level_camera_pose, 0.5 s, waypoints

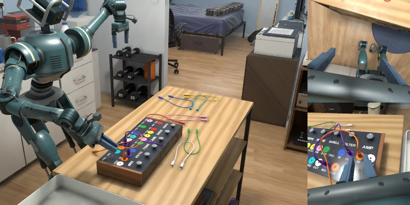R -153 706 1147, 79 61 0, 0 0 -100, 22. L -182 469 1867, 0 100 0, -45 0 -89, 110. Base. Camera 1621, 0 41 91, 100 -1 0
R462677537579561500500500400022 L455617717500600500455500411110 B500500500

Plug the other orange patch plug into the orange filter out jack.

R451659547553584488477500403027
